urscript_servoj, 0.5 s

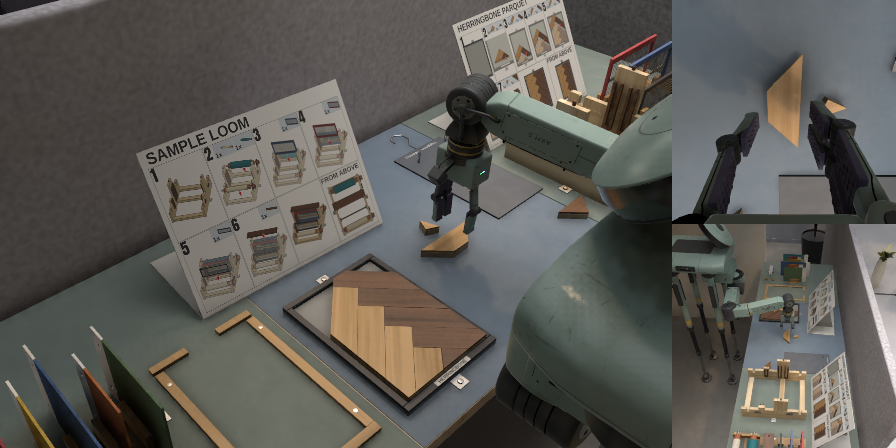R joints 90 101 -78 102 -77 99 -76, 611 -298 896, 0 0 -100, 100 0 0, 53. Torso joints 585. Base. Camera 16 565 1677, 58 -54 -62, -68 -73 0
servoj([1.5744, 1.7575, -1.3653, 1.7868, -1.3409, 1.7266, -1.3197])
rq_move(143)
set_torso([0.585])
set_base([0.000, 0.000, 0.0000])

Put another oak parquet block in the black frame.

servoj([1.5808, 1.7063, -1.4270, 1.8194, -1.4017, 1.6750, -1.3120])
